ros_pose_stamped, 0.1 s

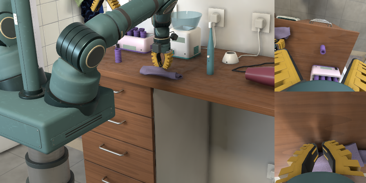R 666 -35 909, 0 0 -100, 9 -100 0, 11. L 580 181 1125, 0 0 -100, 0 100 0, 87. Camera -825 -1075 1538, 73 57 -38, 61 -79 -4
right_pose: {position: {x: 0.6659, y: -0.0349, z: 0.9088}, orientation: {x: 0.999, y: 0.047, z: 0.000, w: 0.002}}
right_gripper: {position: 0.0107}
left_pose: {position: {x: 0.5803, y: 0.1812, z: 1.1248}, orientation: {x: 0.000, y: -1.000, z: 0.000, w: 0.000}}
left_gripper: {position: 0.0870}

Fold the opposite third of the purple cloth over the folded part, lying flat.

right_pose: {position: {x: 0.6526, y: -0.0373, z: 0.9148}, orientation: {x: 0.999, y: 0.047, z: -0.001, w: 0.002}}
right_gripper: {position: 0.0094}
left_pose: {position: {x: 0.5802, y: 0.1811, z: 1.1248}, orientation: {x: 0.000, y: -1.000, z: 0.000, w: 0.000}}
